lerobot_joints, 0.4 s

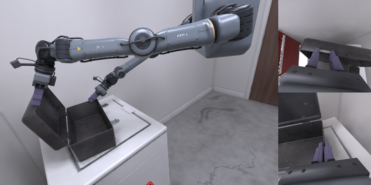R joints 68 -2 -106 20 -4 8 -88, 811 -6 1016, 73 46 -50, 53 -85 1, 8. L joints 81 10 -18 19 -12 -70 -137, 828 372 1229, 44 28 -85, 54 -84 0, 36. Torso joints 570. Camera 332 841 1457, 13 -89 -43, -99 -8 -13
{"right_j1.pos": 68.0, "right_j2.pos": -2.2, "right_j3.pos": -105.9, "right_j4.pos": 19.9, "right_j5.pos": -3.8, "right_j6.pos": 7.7, "right_j7.pos": -88.3, "right_grip.pos": 8, "left_j1.pos": 80.7, "left_j2.pos": 10.0, "left_j3.pos": -18.4, "left_j4.pos": 18.9, "left_j5.pos": -12.4, "left_j6.pos": -70.3, "left_j7.pos": -136.5, "left_grip.pos": 38, "t1.pos": 570.1}

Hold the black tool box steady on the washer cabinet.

{"right_j1.pos": 68.3, "right_j2.pos": -1.7, "right_j3.pos": -105.9, "right_j4.pos": 21.2, "right_j5.pos": -4.0, "right_j6.pos": 7.1, "right_j7.pos": -88.3, "right_grip.pos": 51, "left_j1.pos": 81.3, "left_j2.pos": 9.8, "left_j3.pos": -18.6, "left_j4.pos": 18.0, "left_j5.pos": -11.8, "left_j6.pos": -69.7, "left_j7.pos": -136.6, "left_grip.pos": 85, "t1.pos": 570.1}
